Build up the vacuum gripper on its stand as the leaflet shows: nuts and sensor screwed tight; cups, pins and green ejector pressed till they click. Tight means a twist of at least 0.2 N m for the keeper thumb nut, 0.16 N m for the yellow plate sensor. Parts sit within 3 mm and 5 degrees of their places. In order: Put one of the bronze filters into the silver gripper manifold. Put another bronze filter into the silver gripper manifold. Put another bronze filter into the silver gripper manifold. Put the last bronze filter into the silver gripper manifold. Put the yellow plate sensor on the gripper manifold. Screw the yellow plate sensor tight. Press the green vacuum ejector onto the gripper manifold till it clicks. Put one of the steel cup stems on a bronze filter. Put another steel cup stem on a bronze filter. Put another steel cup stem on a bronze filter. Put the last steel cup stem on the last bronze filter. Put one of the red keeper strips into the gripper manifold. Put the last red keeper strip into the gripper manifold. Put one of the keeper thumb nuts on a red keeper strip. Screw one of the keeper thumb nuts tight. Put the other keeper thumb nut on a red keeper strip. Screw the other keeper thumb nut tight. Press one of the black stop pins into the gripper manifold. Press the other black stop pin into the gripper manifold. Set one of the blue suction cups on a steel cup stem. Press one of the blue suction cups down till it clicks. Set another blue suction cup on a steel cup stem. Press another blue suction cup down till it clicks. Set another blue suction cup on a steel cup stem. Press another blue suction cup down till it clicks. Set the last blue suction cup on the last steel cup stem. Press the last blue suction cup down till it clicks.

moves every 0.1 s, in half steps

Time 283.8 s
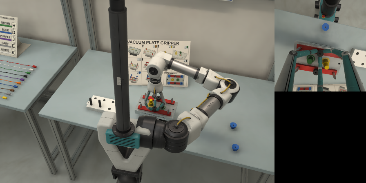C543 R515784516500600500418500558022t500482699i515510698m486508698e598728490

R498498499500558500500t500506499i492494498m508496498
R496498499501600498500t500515495i481489493m518490493
R496498499501628498500t500512496i484492495m514492495
R498498499501644498500t500512496i482492494m515490494e506492495
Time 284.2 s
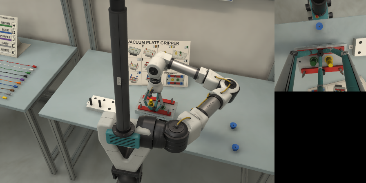C543 R515784516500600500448500585020t500483699i516507699m487508699e598728490

R498498499500652500500t500513496i480492493m516489493
R498498499500654500500
R498498499500656500500t500515495i478491492m520488492
R498498499500656500500t500514495i480492492m518489492
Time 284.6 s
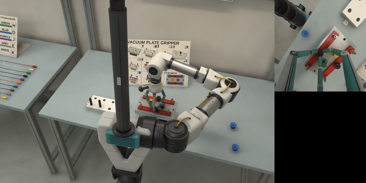C543 R515784516500600499526501597019t500483699i515507699m487507698e598727490

R498498499500656500500t500517494i477491491m521487491e509490492
R498498499500656500500t500519493i475489489m524486489
R498498499501656498500t500520493i473488489m525485488
R498498499501656498500i474489489
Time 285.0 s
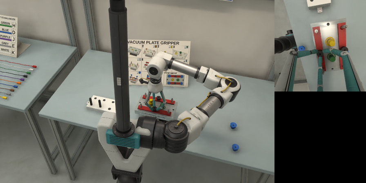C543 R515784516500600499589501546019t500484698i514507698m487507698e598726489

R498498499501656498500t500519493
R498498499500656500500
R498498499502656501500e507492492
R498498499500656500500
